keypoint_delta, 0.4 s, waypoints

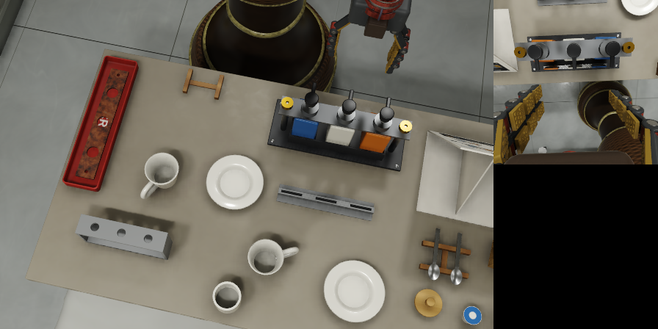R 220 958 571, 0 100 0, -98 0 21, 97. Camera 1221, 0 94 34, 100 0 0

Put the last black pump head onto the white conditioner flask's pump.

R510470538529500495470499508
